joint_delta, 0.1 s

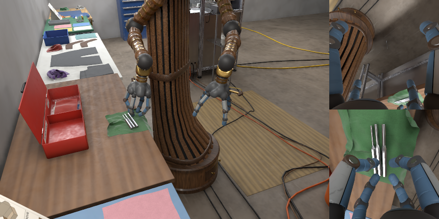R joints 11 -52 44 123 18 -80 -52, -40 -579 917, -16 -22 -96, 98 11 -19, 39, tips 0 -29 179, 29 0 179, 0 29 179, -29 0 179. L joints -39 40 -52 58 40 -86 -137, 333 -391 913, -17 -3 -98, 79 -61 -12, 195, tips 0 109 179, 110 0 179, 0 -110 179, -110 0 179. Torso joints 602. Base. Camera 654 -1505 1599, -42 75 -51, 88 47 -3

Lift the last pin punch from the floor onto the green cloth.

R499500486521530481498501t500500500i500500500m500501500r500500500 L500500500501500500500500t500500500i500500500m500500500r500500500 B500500500
